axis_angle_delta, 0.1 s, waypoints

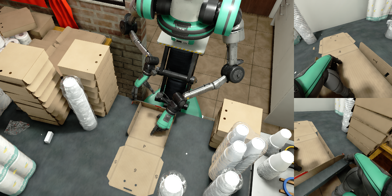R 327 -127 38, 26 36 -90, 59 -80 -15, 96, tips 15 -12 123, 21 106 124, 4 106 126, -12 106 122, -28 104 102. L 487 -1 17, -1 -43 -90, -100 -2 2, 70, tips 16 12 123, 16 -102 125, 6 -44 74, -10 -40 67, -21 -39 59. Base. Camera 1053 185 1192, -51 -21 -83, -35 94 -2

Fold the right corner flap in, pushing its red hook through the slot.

right position: -0.1 -0.1 0.0; rotation: -0.52 -0.84 0.13 0.4; thumb: 0.0 0.0 0.0; index: -0.1 0.0 0.0; ring: 0.0 0.0 0.0; little: 0.0 0.1 -0.1
left position: 0.0 0.0 -0.9; gripper: 7.1; thumb: 0.1 -0.2 0.0; index: 0.1 -0.3 -0.1; middle: 0.0 0.0 0.0; ring: 0.0 0.0 0.0; little: 0.0 0.0 0.1
base: 0.0 0.0 0.0
